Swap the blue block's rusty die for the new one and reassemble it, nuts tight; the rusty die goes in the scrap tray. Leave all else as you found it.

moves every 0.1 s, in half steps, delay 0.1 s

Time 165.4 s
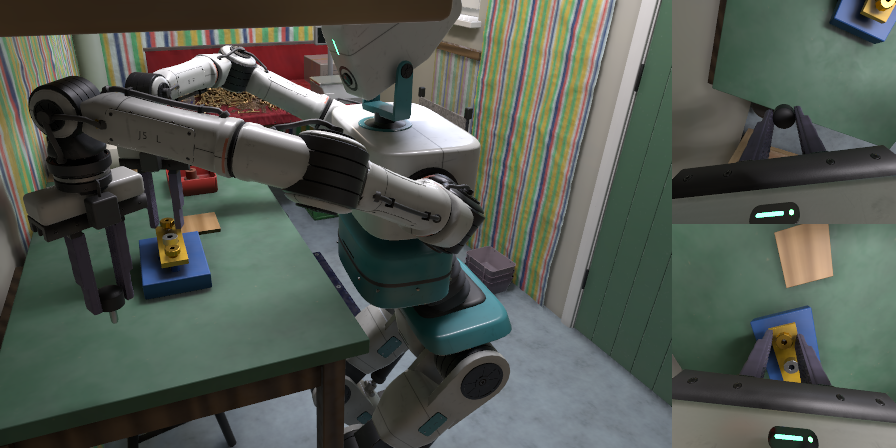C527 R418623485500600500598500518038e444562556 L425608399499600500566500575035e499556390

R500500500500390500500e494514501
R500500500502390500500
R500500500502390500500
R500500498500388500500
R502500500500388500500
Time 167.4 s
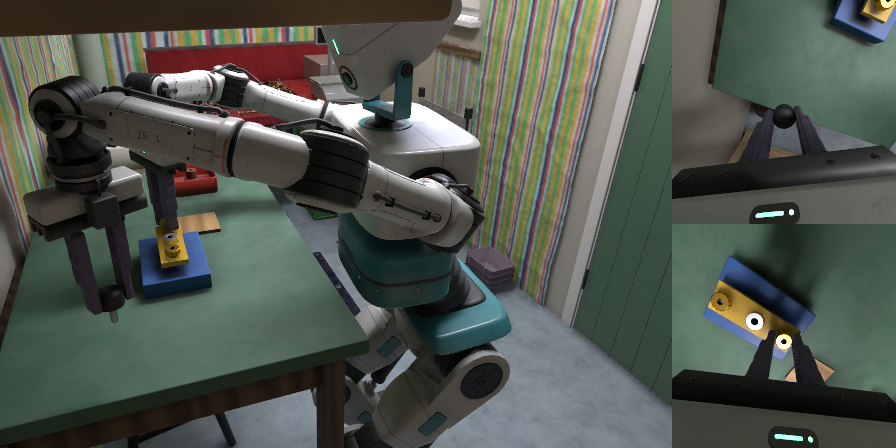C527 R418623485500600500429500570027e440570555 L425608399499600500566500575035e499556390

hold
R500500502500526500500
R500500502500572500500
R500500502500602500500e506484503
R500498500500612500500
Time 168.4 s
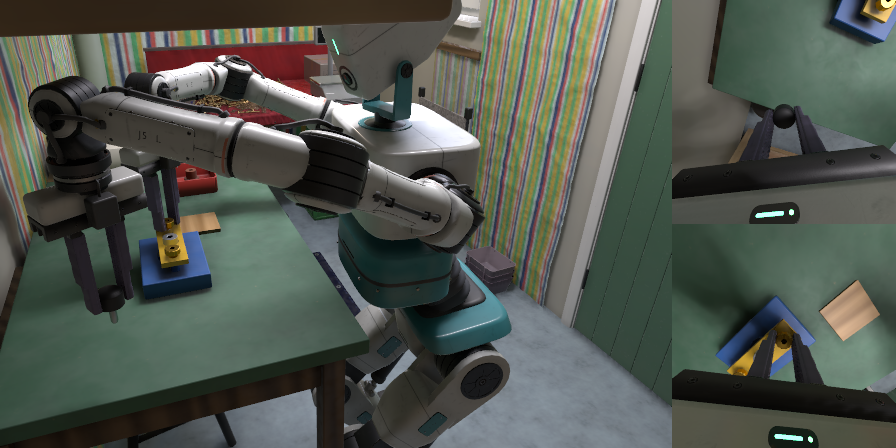C527 R418624485500600500568500573027e443564556 L425608399499600500566500575035e499556390

R500498500500612500500
R500498500500612500500e510478500
R500496500500612500500
R500496500500614500500
R500496500500614500500
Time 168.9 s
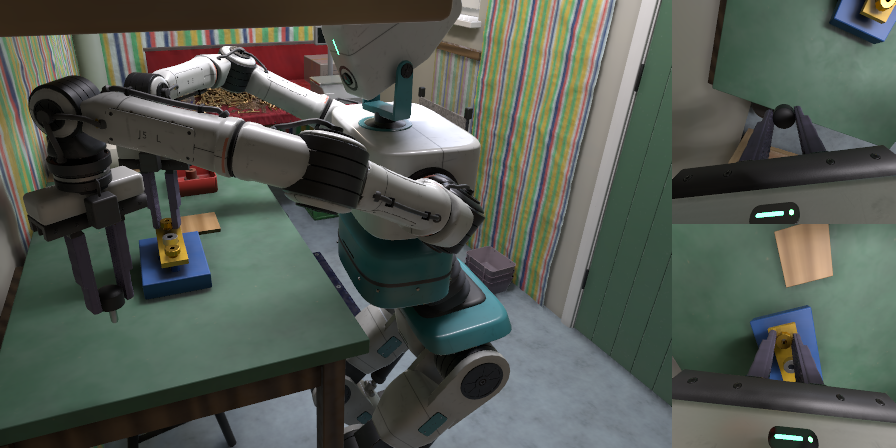C527 R418624485500600500597500475027e445559556 L425608399499600500566500575035e499556390

R500496500500612500500e513474494
R500496502500612500500
R500496502500612500500
R500496502502612500500
R500496500502614500500
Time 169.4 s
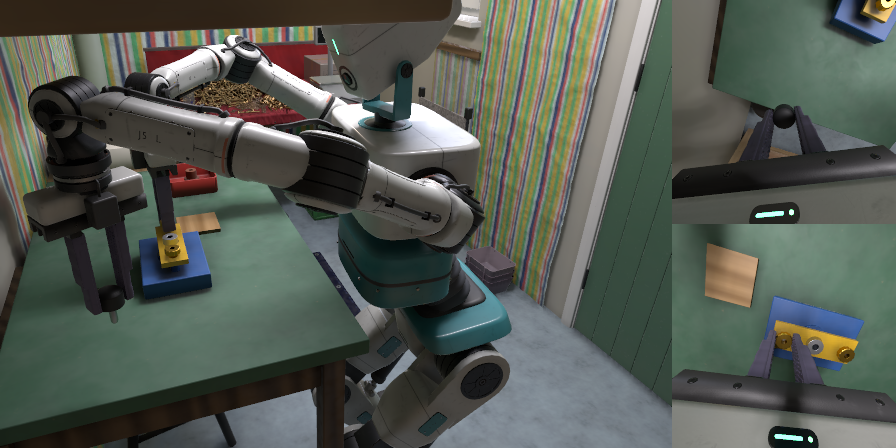C527 R418624485500600500525500403027e448553554 L425608399499600500566500575035e499556390

R500494500500614500500e518472489
R500494502500612500500
R500494502502612500500
R500494502502612500500
R500494502500614500500
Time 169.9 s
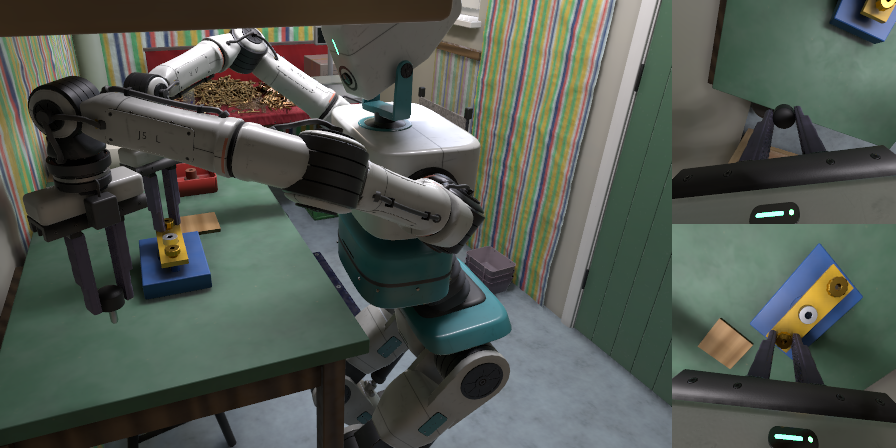C527 R418624485500600500427500432027e453547552 L425608399499600500566500575035e499556390

R500494502500614500500e525472482
R500494502502612500500
R500494502502586500500
R500492502502542500500
hold
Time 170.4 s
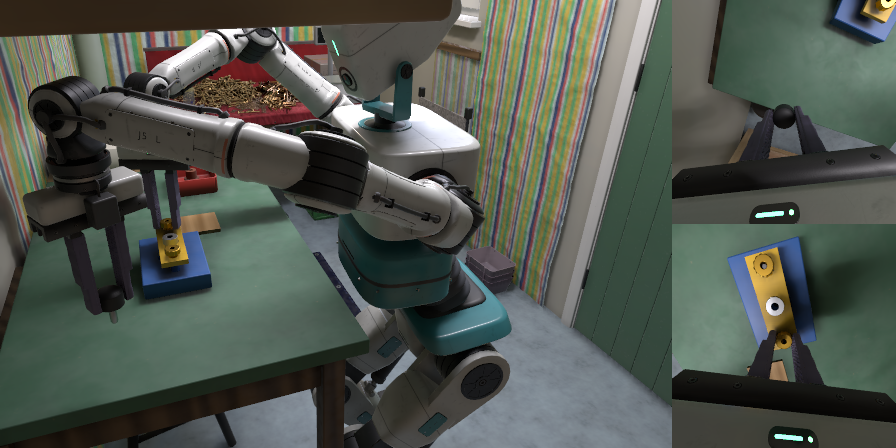C527 R418624485500600500400500508027e458542548 L425608399499600500566500575035e499556390

hold
R500492502500498500511
hold
hold
hold
R502502500500492500500
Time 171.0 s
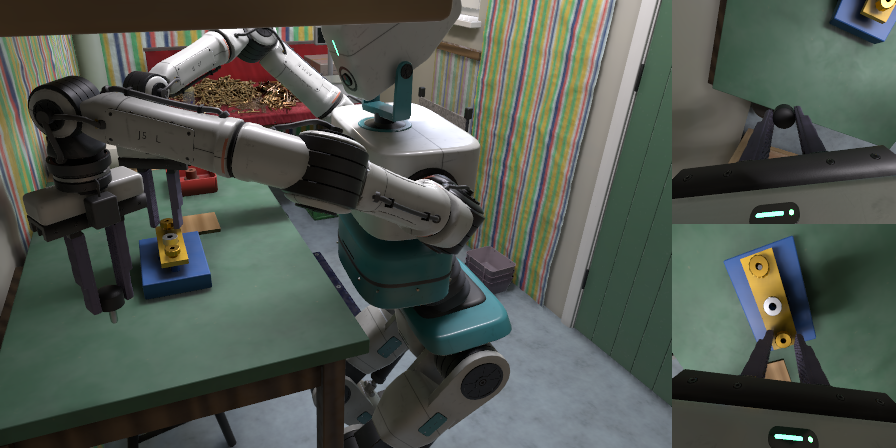C527 R418623486500600500400500509038e458541548 L425608399499600500566500575035e499556390

R502504500500452500500
R502502500500410500500
R500502500500390500500
R500502500500388500500
R500500500502388500500
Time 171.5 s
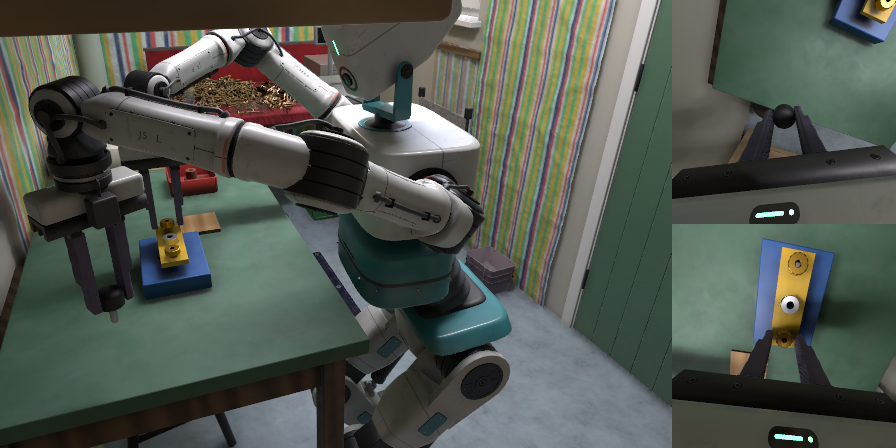C527 R418623485500600500417500444038e453547552 L425608399499600500566500575035e499556390

R500500500502388500500
R500500500500388500500e485520508
R500500500500388500500
R500500500500386500500
R500502500500386500500
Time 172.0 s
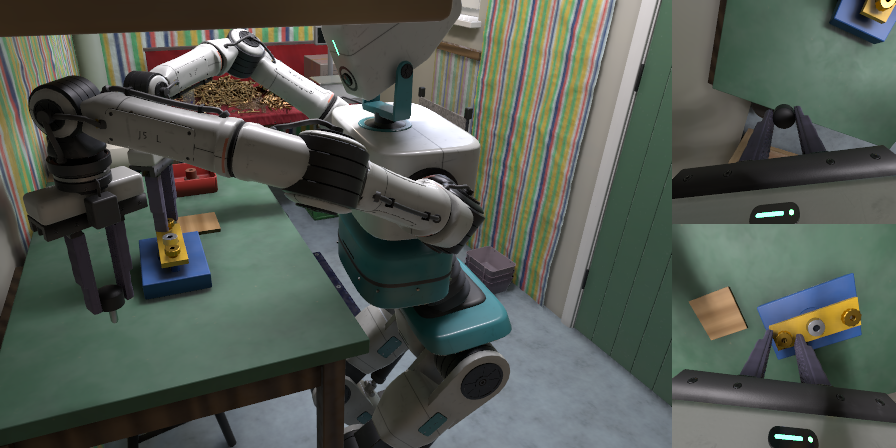C527 R418623485500600500509500400038e448553554 L425608399499600500566500575035e499556390

R500502500500388500500e489518506
R500500500500388500500
R502500500500388500500
R500502500500388498500
R500502500500388498500
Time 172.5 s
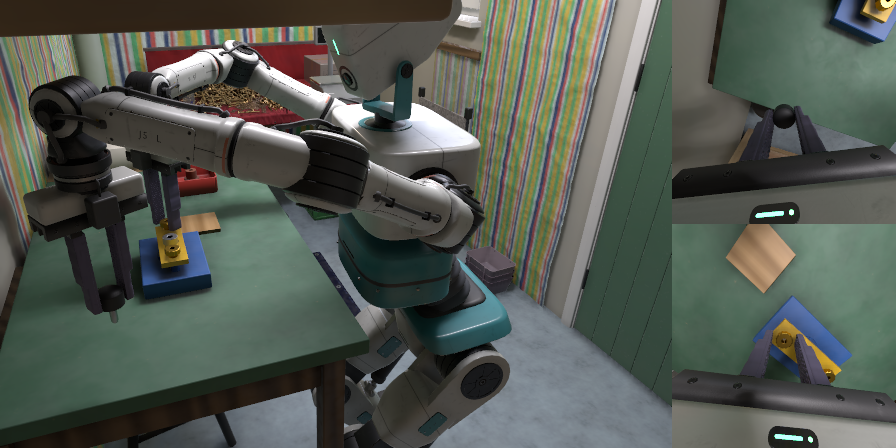C527 R418623485500600500592500461038e445559555 L425608399499600500566500575035e499556390

R500500500500388500500e493514503
R500500500500388500500
R500500500500388500500
R500500500500388500500
R502500500500386500500
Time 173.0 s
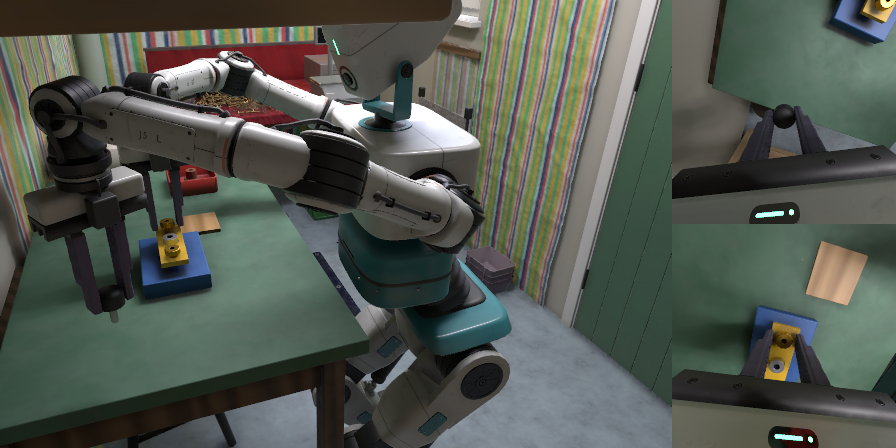C527 R418623485500600500579500562038e443564556 L425608399499600500566500575035e499556390

R500500500500386500500e496512501
R500502500500388500500
R500500500500388500500
R502500500500388500500
R500502500500388500500
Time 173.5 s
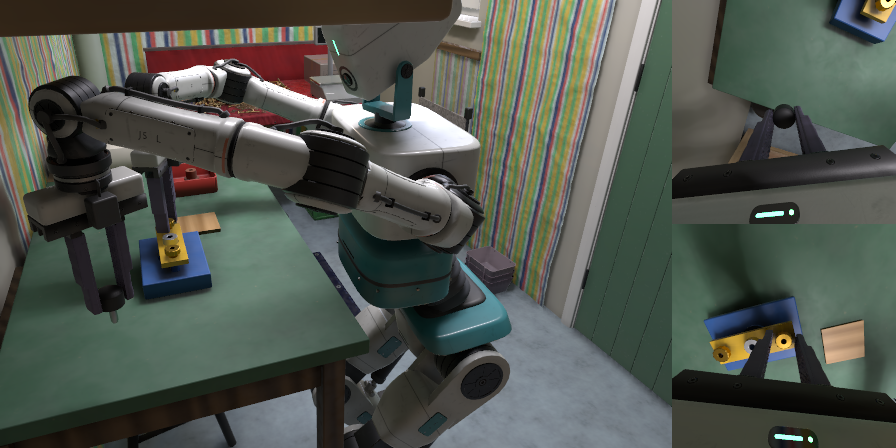C527 R418624485500600500483500598038e441569556 L425608399499600500566500575035e499556390

R500502500500394500500e496508497
R500500500502434500500
hold
R500500500500498500500
hold
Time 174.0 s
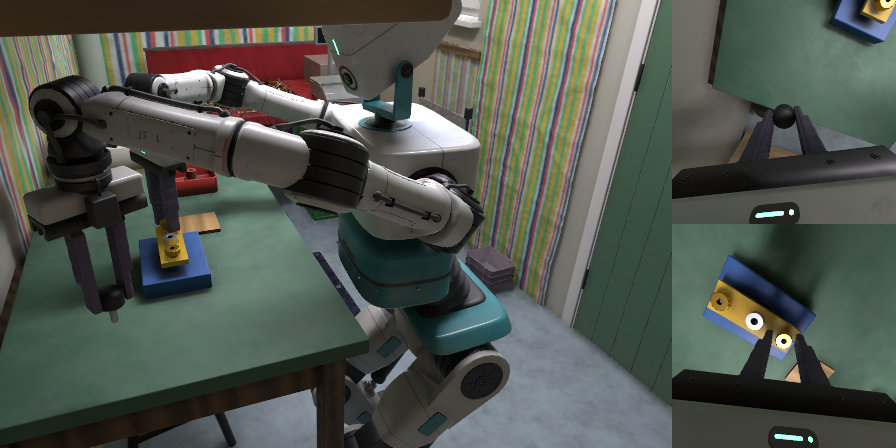C527 R418624485500600500429500571038e441570556 L425608399499600500566500575035e499556390

R500500500500500500478
hold
hold
hold
hold
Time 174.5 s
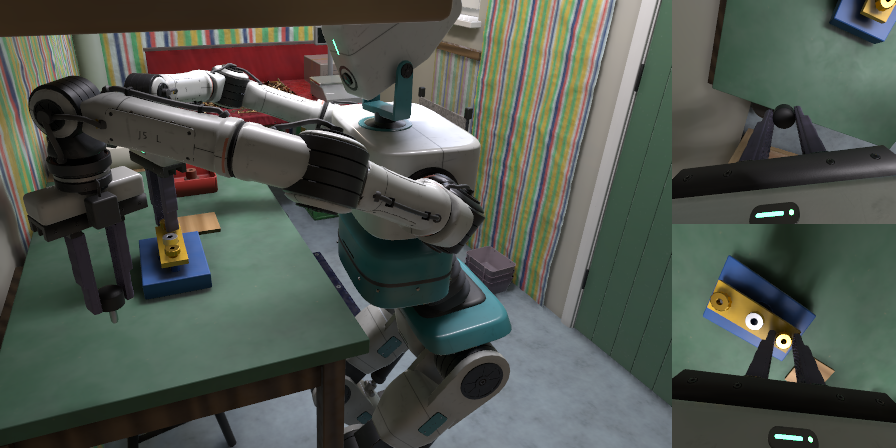C527 R418624485500600500429500571026e441570556 L425608399499600500566500575035e499556390

hold
R500500500500508500500
R500500500500548500500
R500500500500590500500
R500500502500608500500
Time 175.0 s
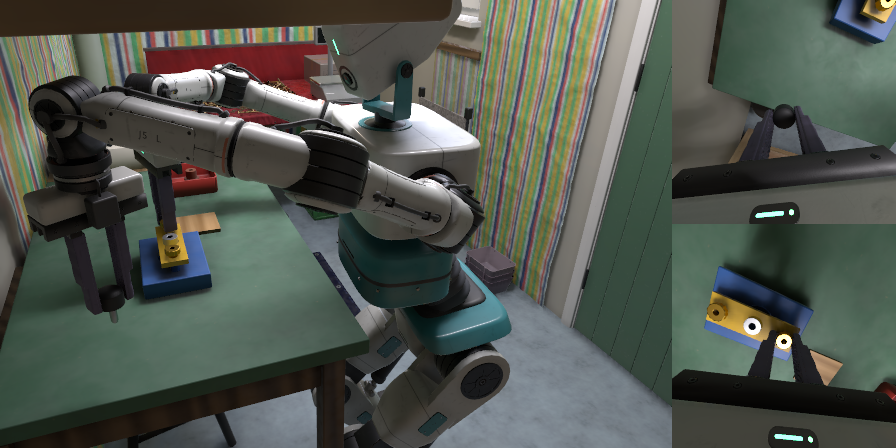C527 R418624485500600500458500591026e441569556 L425608399499600500566500575035e499556390

R500500502500612500500
R500500502500614500500e508480501
R500500500500614500500
R500500500500612500500
R500500500500612500500
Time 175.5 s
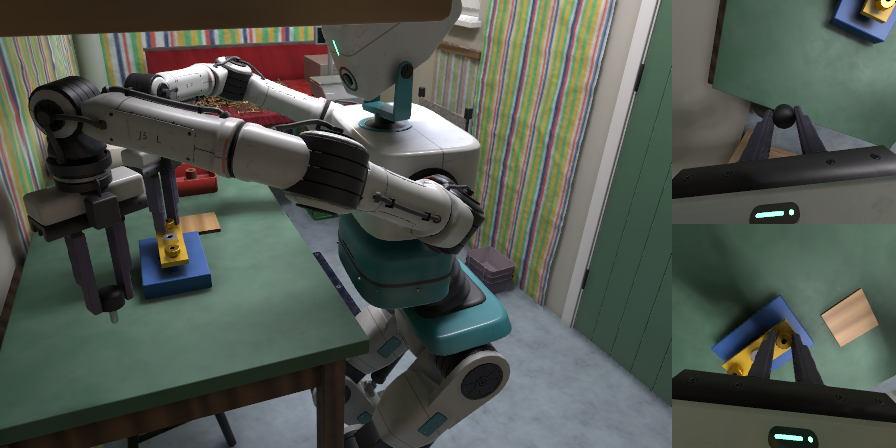C527 R418624485500600500560500580026e443565556 L425608399499600500566500575035e499556390

R500500502500612500500
R500500502500612500500e508478499
R500500502502614500500
R500500502502614500500
R500500502500612500500
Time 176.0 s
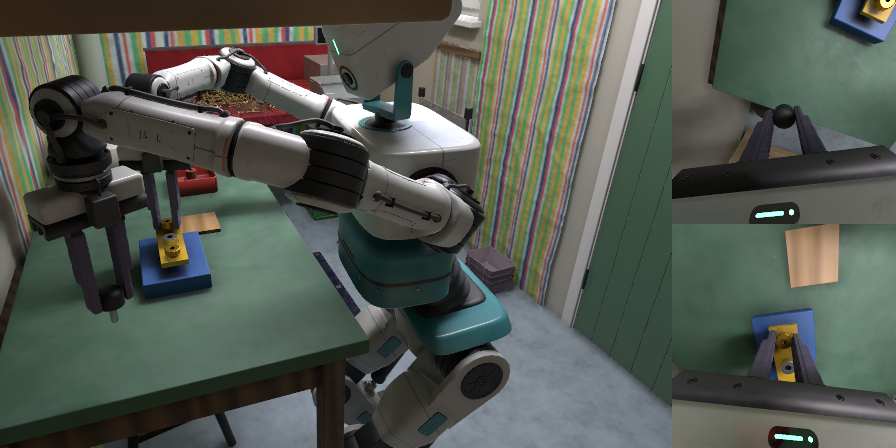C527 R418624485500600500599500486026e445560556 L425608399499600500566500575035e499556390

R500500502500612500500e511478496
R500500502500614500500
R500500502500614500500
R500500502500612500500
R500500500500612500500e514476490
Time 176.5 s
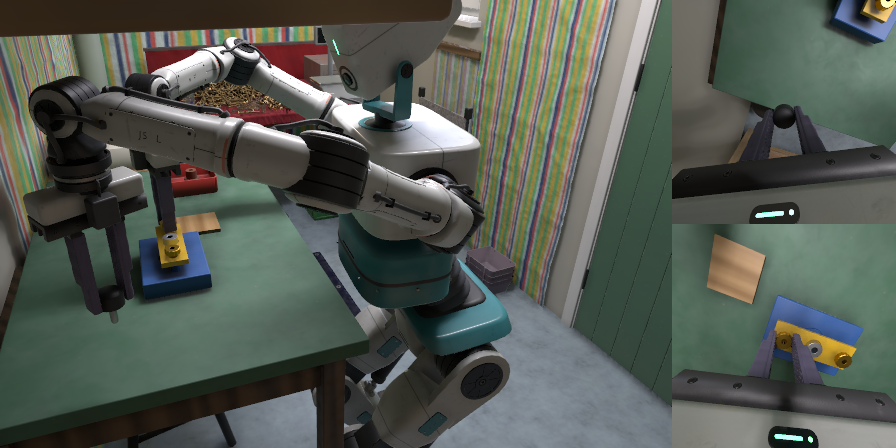C527 R418624485500600500535500406026e447555555 L425608399499600500566500575035e499556390

R500500502500612500500
R500500502500612500500
R500500502500614500500
R500500502500614500500e518474487
R500500502500612500500
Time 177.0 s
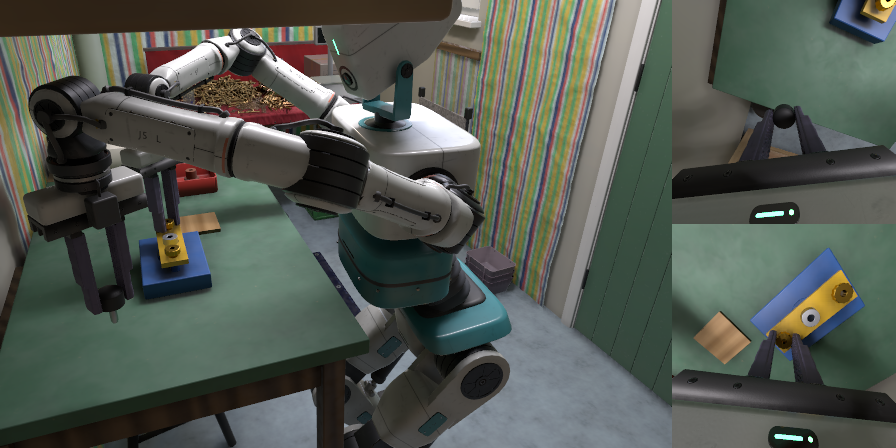C527 R418624485500600500434500425026e452548552 L425608399499600500566500575035e499556390

R500500502500612500500
R500500502500612500500
R500500502500604500500
R500500502500566500500
hold
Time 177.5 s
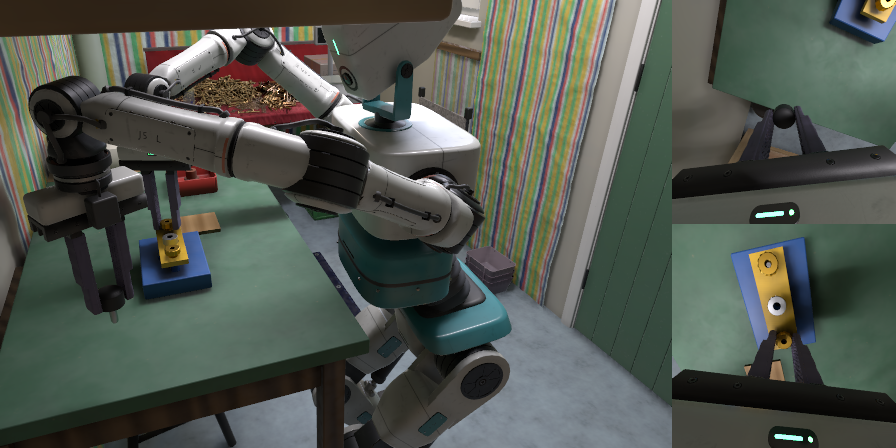C527 R418624485500600500400500507026e456543549 L425608399499600500566500575035e499556390

hold
hold
R500500502500500500512
hold
hold
hold
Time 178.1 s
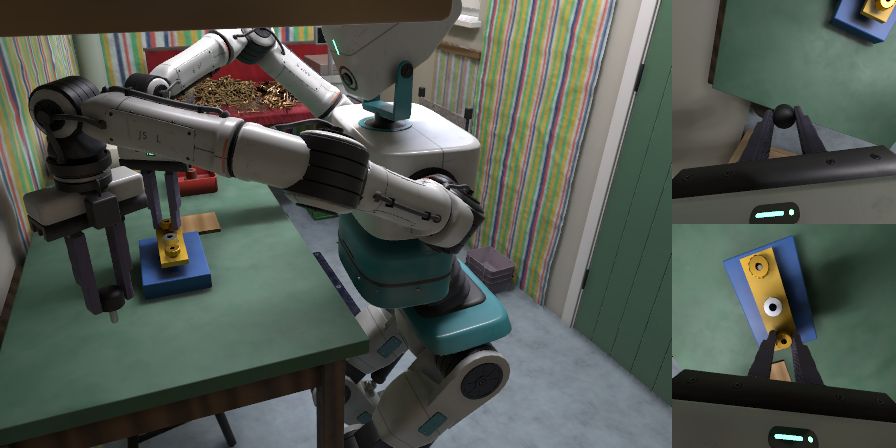C527 R418624486500600500400500510038e457543549 L425608399499600500566500575035e499556390

hold
hold
R500500498500472500500
R500500498500428500500e489512504
R500500500500398500500
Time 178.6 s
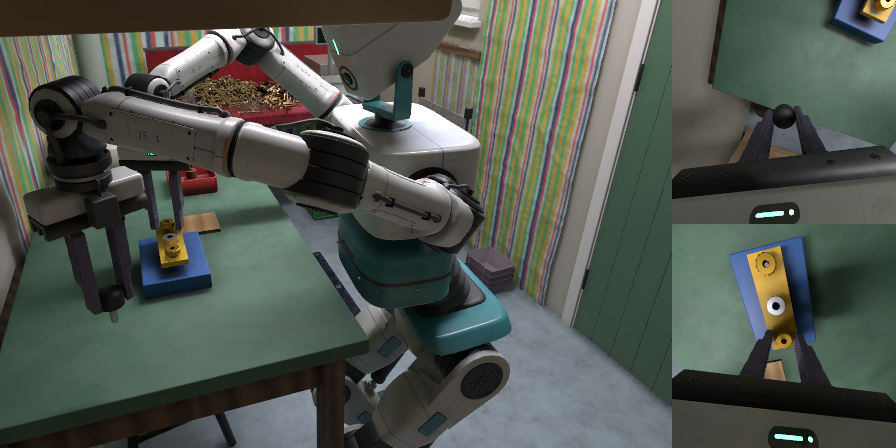C527 R418624485500600500401500483038e455544550 L425608399499600500566500575035e499556390

R502500500500388500500
R500500500500388500500
R500500502500388500500
R500500502500388500500
R500500500500388500500
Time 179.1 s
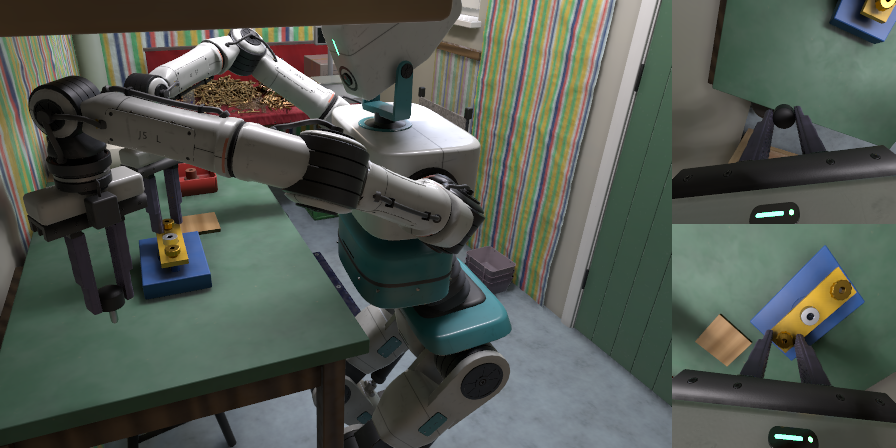C527 R418624486500600500467500406038e450551554 L425608399499600500566500575035e499556390

R500500498500388500500e489518504
R500500500500388500500
R500500500500386500500
R500500500500386500500
R500500500500388500500
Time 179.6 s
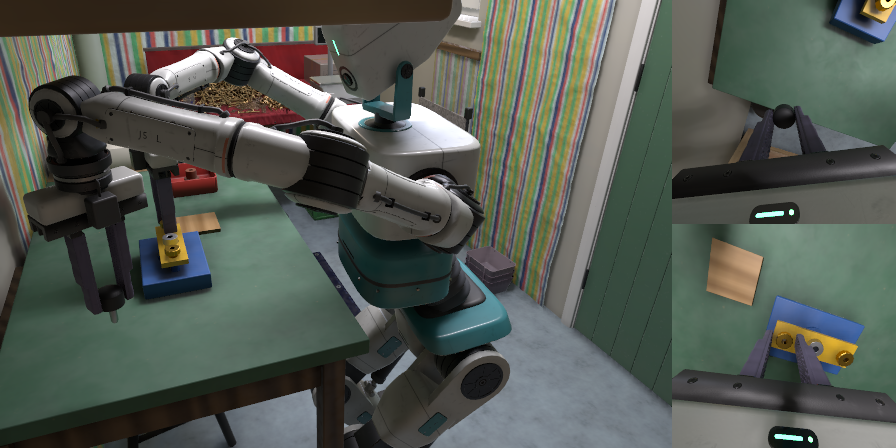C527 R418624485500600500568500426038e446557555 L425608399499600500566500575035e499556390

R502500500500388500500e491514505
R502500500500388500500
R500500500500388500500
R500502500500388500500
R500500500500388500500
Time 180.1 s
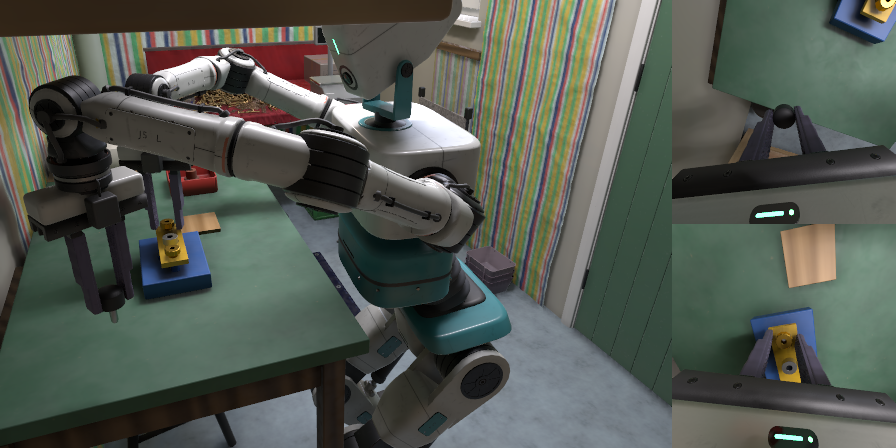C527 R418624485500600500597500524038e443562556 L425608399499600500566500575035e499556390

R500498500500388500500e496514501
R500500500500388500500
R500500500500386500500
R500500500500386500500
R500500500500388500500e494510497
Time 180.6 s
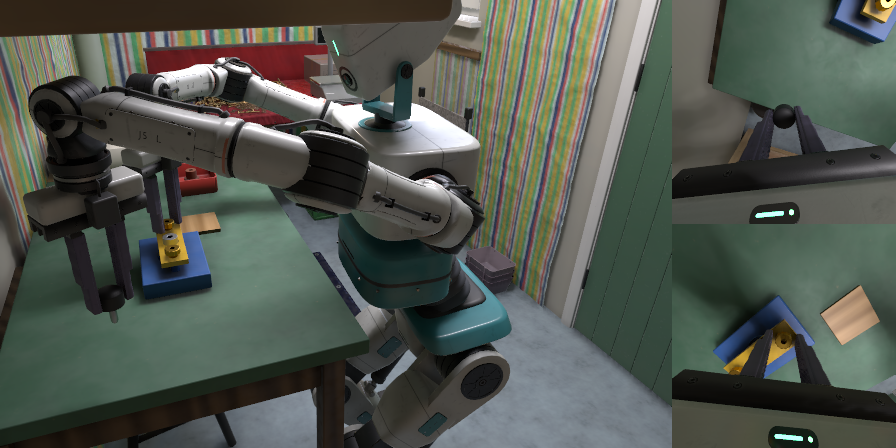C527 R418624485500600499525501597038e442567557 L425608399499600500566500575035e499556390

R500500500502388500500
R500500500502388500500
R500500500500388500500
R500500500500412500500
R502500500500458500500
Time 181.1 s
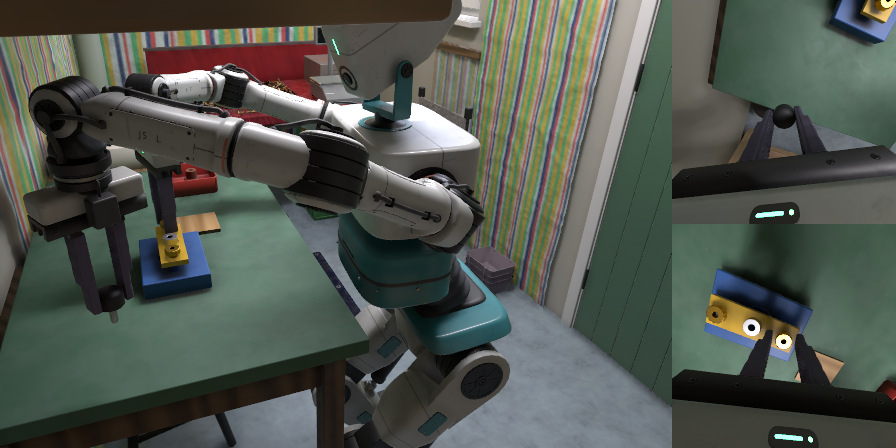C527 R418624485500600500432500574038e440571556 L425608399499600500566500575035e499556390

hold
hold
hold
R500500500500500500477
hold
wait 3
